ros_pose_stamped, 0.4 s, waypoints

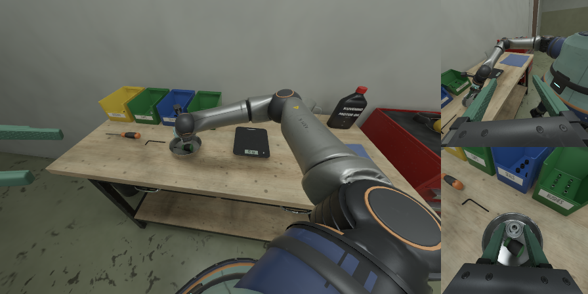R 628 -226 75, 67 -16 -72, -25 -97 -2, 40. L 382 75 351, -29 -91 -28, -95 31 0, 80. Camera 106 -49 502, 58 -43 -69, -59 -80 0
right_pose: {position: {x: 0.6282, y: -0.2261, z: 0.0752}, orientation: {x: 0.920, y: -0.121, z: 0.370, w: 0.040}}
right_gripper: {position: 0.0396}
left_pose: {position: {x: 0.3817, y: 0.0752, z: 0.3512}, orientation: {x: 0.472, y: -0.647, z: 0.352, w: 0.485}}
left_gripper: {position: 0.0800}

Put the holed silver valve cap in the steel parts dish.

right_pose: {position: {x: 0.6440, y: -0.2321, z: 0.0370}, orientation: {x: 0.920, y: -0.120, z: 0.371, w: 0.039}}
right_gripper: {position: 0.0303}
left_pose: {position: {x: 0.3819, y: 0.0752, z: 0.3511}, orientation: {x: 0.472, y: -0.647, z: 0.352, w: 0.485}}
